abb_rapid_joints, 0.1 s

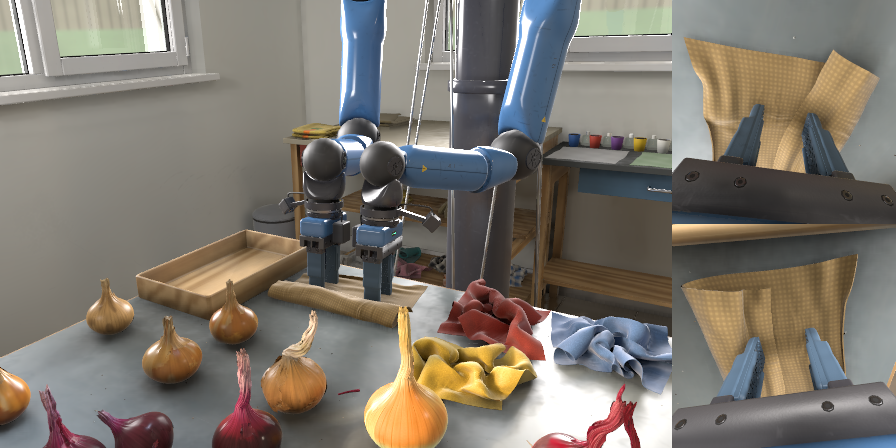R joints -24 11 89 -1 -95 -77, 491 -37 20, 10 2 -100, -98 -18 -10, 45. L joints -21 8 94 -3 -97 -59, 481 75 21, 10 2 -99, 98 18 10, 42. Torso joints 655. Base. Camera 1262 589 452, -75 -58 -31, -60 80 -3
T_ROB_R: MoveAbsJ [-24.0,11.2,89.4,-1.0,-94.9,-76.6], vmax, fine, tool0;
T_ROB_R: g_MoveTo 45.3;
T_ROB_L: MoveAbsJ [-20.9,7.7,94.1,-3.0,-96.6,-58.8], vmax, fine, tool0;
T_ROB_L: g_MoveTo 42.4;
Set_torso [655.0];
Set_base [0.0,0.0,0.0];

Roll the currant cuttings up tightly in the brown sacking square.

T_ROB_R: MoveAbsJ [-24.1,10.4,92.8,-0.9,-97.5,-77.0], vmax, fine, tool0;
T_ROB_R: g_MoveTo 40.3;
T_ROB_L: MoveAbsJ [-21.4,7.5,96.7,-2.9,-99.4,-58.0], vmax, fine, tool0;
Set_base [0.1,0.0,0.0];
